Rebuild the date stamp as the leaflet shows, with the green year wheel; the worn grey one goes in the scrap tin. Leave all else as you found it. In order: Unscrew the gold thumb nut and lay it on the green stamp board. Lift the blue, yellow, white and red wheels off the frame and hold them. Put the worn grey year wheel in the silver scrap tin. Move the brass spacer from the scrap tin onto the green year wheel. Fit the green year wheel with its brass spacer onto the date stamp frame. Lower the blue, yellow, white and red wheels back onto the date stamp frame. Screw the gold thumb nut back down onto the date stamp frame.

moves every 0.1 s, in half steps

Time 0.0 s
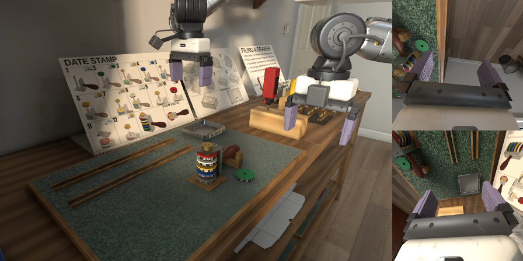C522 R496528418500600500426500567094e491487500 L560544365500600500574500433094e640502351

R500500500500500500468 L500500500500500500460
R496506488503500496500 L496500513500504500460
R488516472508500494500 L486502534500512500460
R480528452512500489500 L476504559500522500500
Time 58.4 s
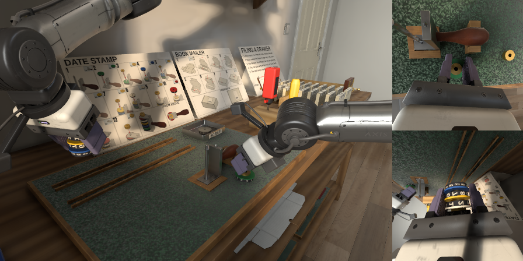C522 R451543352515584553404500526046e465475401 L527570379461577550579500562025e618514324

L500500500
hold
hold
hold
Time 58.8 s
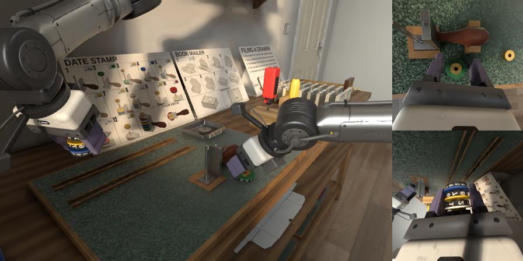C522 R450543352515584553404500526046e465475401 L527570379461577551579500562056e618514324

hold
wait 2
L502508498
L504516494
L504516496
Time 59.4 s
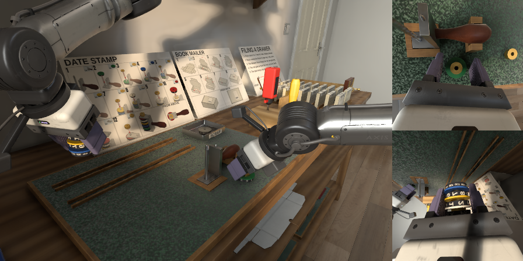C522 R451543352515584553404500526046e465475401 L528572378461577551579500562056e618514324

L502510498500500500482
hold
L498502500
hold
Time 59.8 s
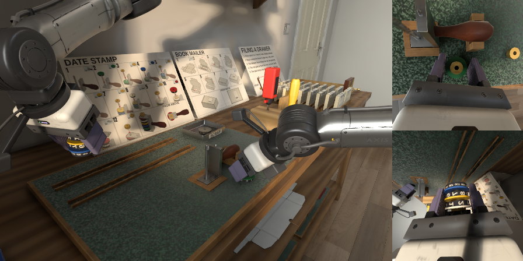C522 R451543352515584553404500526046e465475401 L528573378461577551579500562046e618514324

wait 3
L500500500500500500492
hold
hold
L500480500e500494490
L500458500e502490482
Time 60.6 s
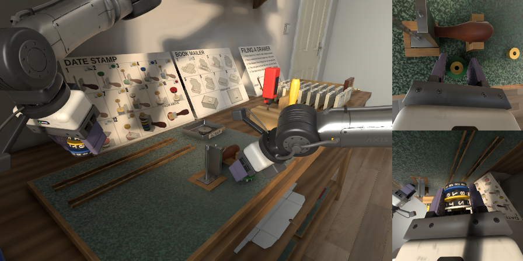C522 R451543352515584553404500526046e465475401 L528572378461577551579500562045e618514324

L498434498500502500500
L498424498500504500500
L494428500500508500500
L494442500500512500500
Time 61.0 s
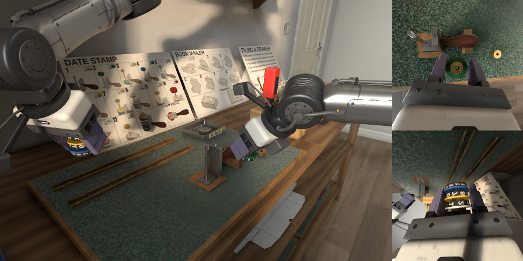C522 R451543352515584553404500526046e465475401 L527557378462577552580500559045e618511319

L492456500500514500500
L492464500500514500500
L492474502502514500500e474484482
L492480502502514500500
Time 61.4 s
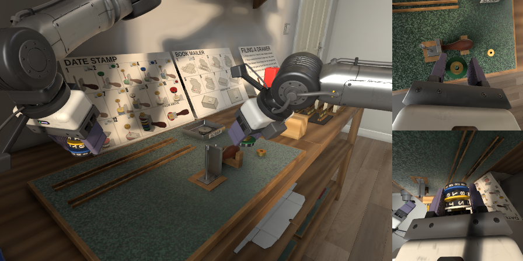C522 R451543352515584553404500526046e465475401 L526550378467577555586500551045e613508315

L490486498500516500500
L492490498500518500500
L492494500500518500500
L490496500500518500500
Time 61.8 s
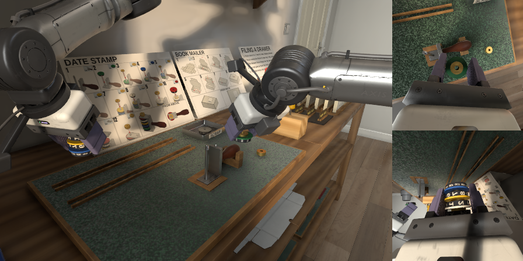C522 R451543352514584553404500526046e465475401 L524547378474576559592500540045e608505313

L490498500500518500500
L490498498500518500500
L490498498500518500500
L490498500500518500500
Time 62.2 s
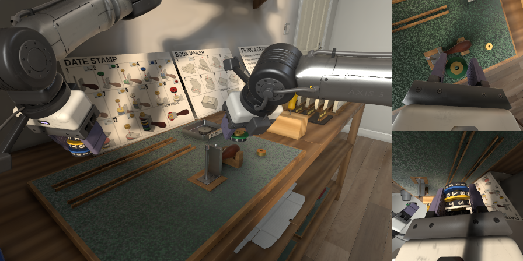C522 R451543352515584553404500526046e465475401 L522547378482576562596500528045e603504312

L490498500500520500500
L492500498500520500500
L490500498500520500500
L490498500500520500500
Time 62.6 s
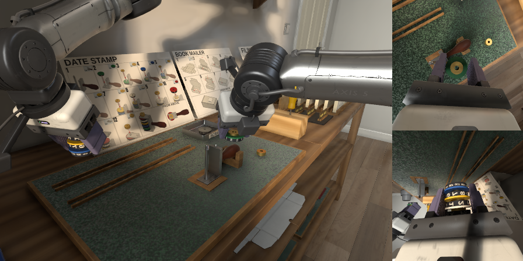C522 R451543352514584553404500526046e465475401 L520547378491576564599500514045e597502312

L490498500500520500500
L490498500500520500500
L488500498500520500500
L488498498500522500500
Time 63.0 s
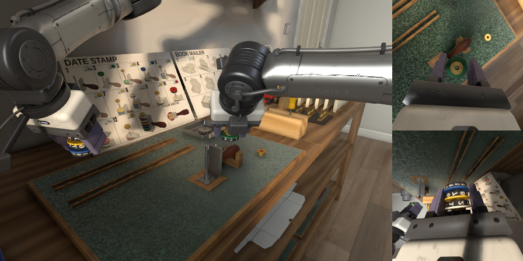C522 R451543352514584553404500526046e465475401 L518547377501576565600500499045e591501313

L490498498500522500500
L490498498500522500500
L488500498500522500500
L488498498500524500500e462484504
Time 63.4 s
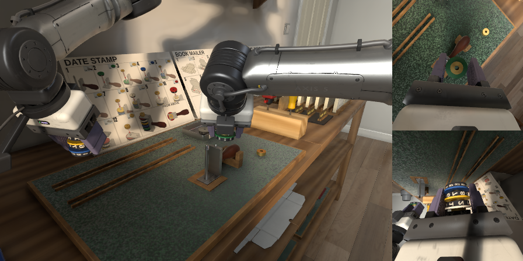C522 R451543352515584553404500526046e465475401 L516546377511576564599500483045e585499315

L488498498498524500500
L488498496498524500500
L488498496500524500500
L488498498500524500500
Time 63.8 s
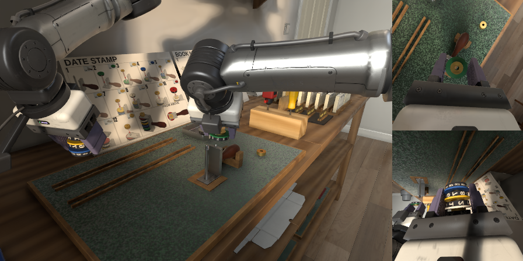C522 R451543352514584553404500526046e465475401 L513546377522576561594500466045e577496316

L486498498500526500500
L484498498500528500500
L484498496500528500500
L486498496500528500500
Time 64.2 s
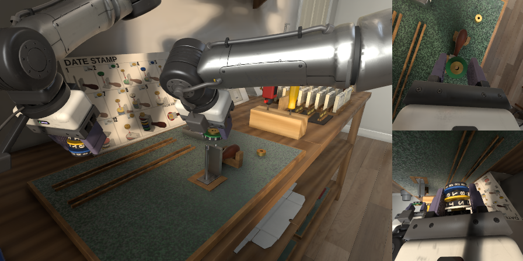C522 R450543352514584553404500526046e465475401 L510546376533576555586500449045e569493320

L486498496500528500500
L488500496500524500500
L490506496500518500500
L496512498500510500500
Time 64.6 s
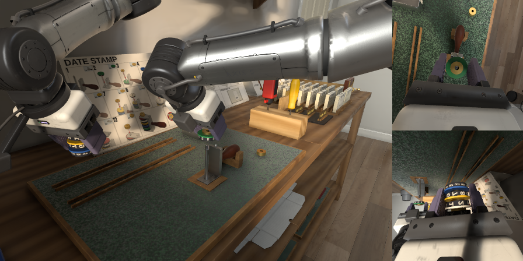C522 R450543352514584553404500526046e465475401 L508546375542576549576500435045e562491324

L498510500
hold
hold
L500500500
L500502500
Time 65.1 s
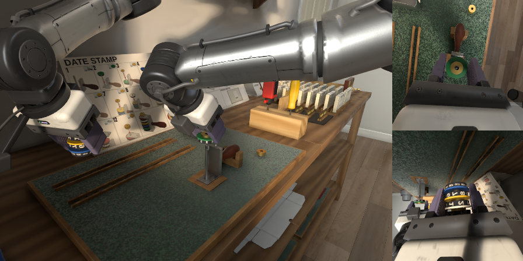C522 R450543352515584553404500526046e465475401 L508547375543576548575500434045e562491325

L500506498
L500512496
L500516496
L500518498
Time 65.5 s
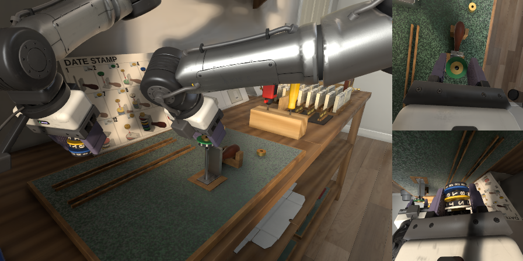C522 R451543352515584553404500526046e465475401 L508549375543576548575500434045e562492326

L500520500
L500520500
L500520500
L500524502
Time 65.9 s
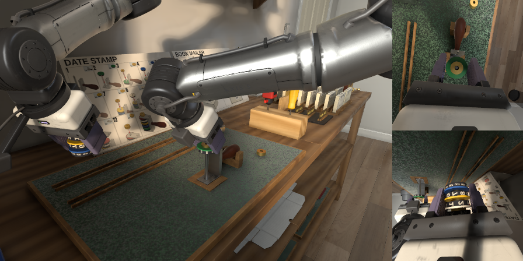C522 R451543352515584553404500526046e465475401 L508553374543576548575500434045e562493327

L500540502
L500552500
L500562500
L500560500
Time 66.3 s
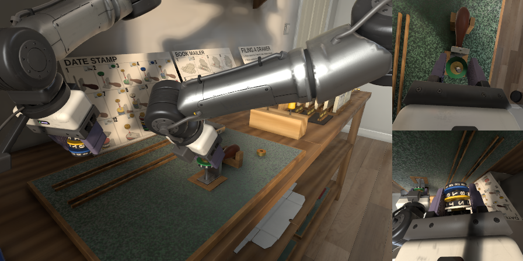C522 R451543352515584553404500526046e465475401 L508564375543576549575500434045e561496333

L500548500
L500532500
L500518498
L500510500500502500513
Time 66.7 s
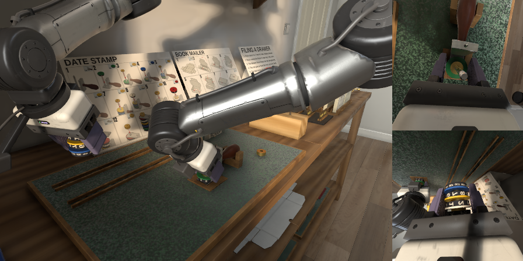C522 R451543352515584553404500526046e465475401 L508571375543576549575500434045e559498338

hold
L500502500
hold
hold
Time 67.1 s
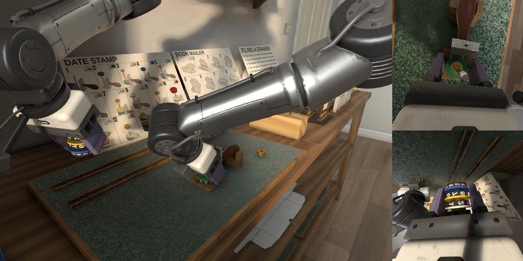C522 R451543352515584553404500526046e465475401 L508572375543576548574500433057e559498339

hold
hold
hold
L498474500e504488476
L498446500
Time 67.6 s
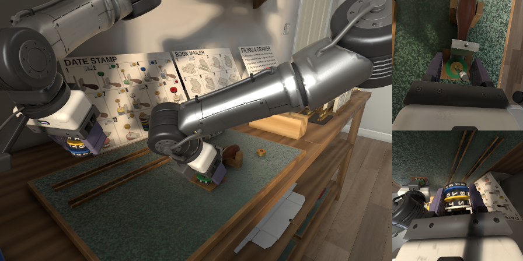C522 R451544352515584553404500526046e465475401 L508570375543576548574500433058e559498338

R498498496 L498416496
L502404500500500500487
R500500498500498500500 L506408504498500502500
L514430510494500504500
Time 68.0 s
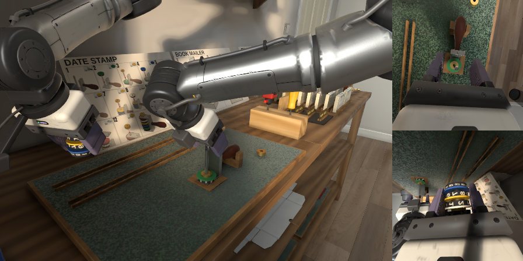C522 R450543352514584553403500526046e465475401 L508552375543577547574500433052e562493326

L528468524490500510500e522490466
R504498502500502500500 L546504538484502516500
R518500508500504500500 L562528550478502520500
R538500516500508500500 L572536556474502524500
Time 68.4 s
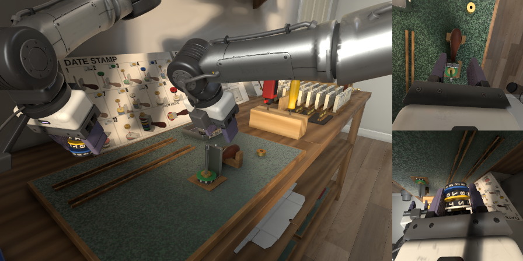C522 R452543352515584552404500527046e465476402 L517551382534586537574500432045e568493321

R560500526500514500500 L574540558472502526500
R578500530500518500500 L574540558472504526500
R592502536500522500500 L574540558472504526500
R600500538500524498500e486528558 L574538558474502526500
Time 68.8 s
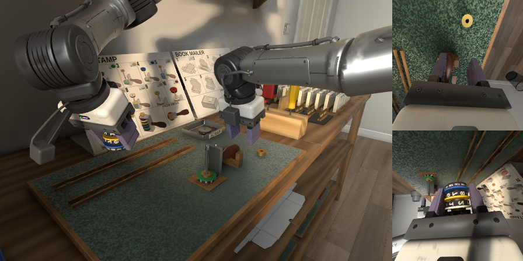C522 R467544358520584550407499538046e461481413 L532559394518597518572500431045e574499322

R602500540500524498500e492528554 L568536554474502526500
R602500540500524498500e498530548 L560534550476502524500
R602502540502524498500e504532546 L544530536484502516500
R600502538502524498500e508532542 L528528520490502508500
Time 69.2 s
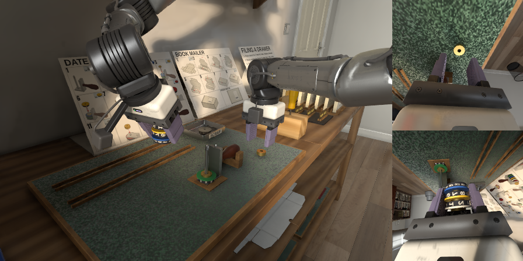C522 R488544367529584546415500553046e460487424 L545566404502600502571500430045e577506329

R594500534500524498500e510530536 L510516506
R584502530500522500500 L502506502498500502500
R566514524500516500500
R544524516500510498500 L500500498
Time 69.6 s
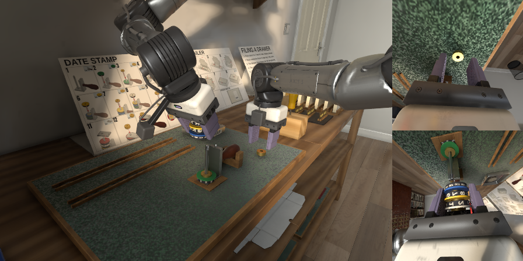C522 R505545374535584541424500565046e462493430 L546568405500600500571500430045e578507331

R520524508
R506520502500502500500
R500514498
R500512498
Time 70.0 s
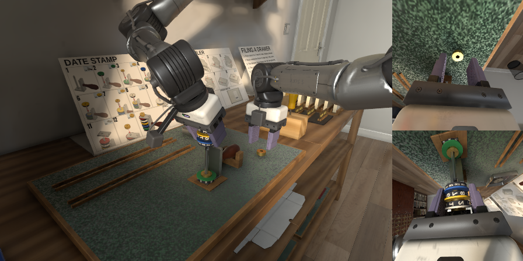C522 R508550375536584541425500567046e464495431 L546568405500600500571500430045e578507331

R500510500
R500510500
hold
hold
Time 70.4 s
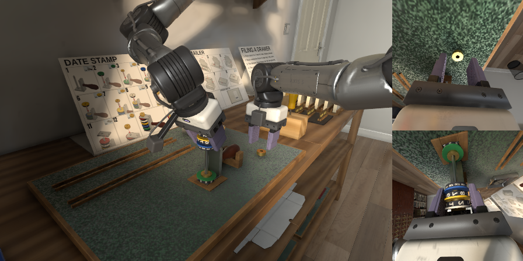C522 R508552375536584541425500566046e465496431 L546568405500600500571500430045e578507331

hold
R500512500
R500526500
R500532500
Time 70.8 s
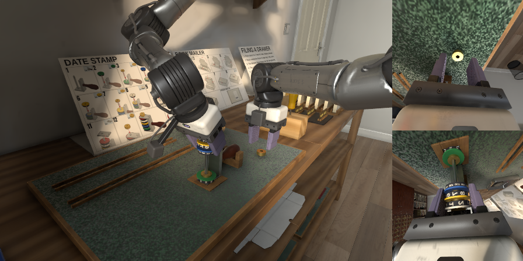C522 R508555375536584541425500566046e466497431 L546568405500600500571500430045e578507331

R500528500
R498518500
hold
hold
hold
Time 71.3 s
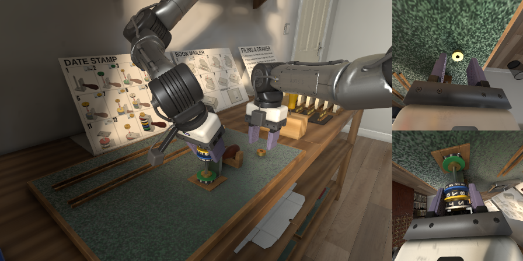C522 R508559375536584541425500566046e467498431 L546568405500600500571500430045e578507331

R500510500
R500524500
R500532500
R500528500
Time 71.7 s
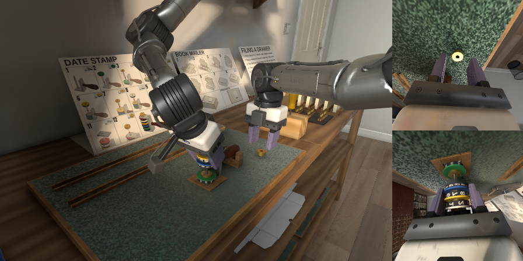C522 R508563375536584541425500566046e468499430 L546568405500600500571500430045e578507331

R500516500
hold
hold
hold
R500508498 L500500500500508500500
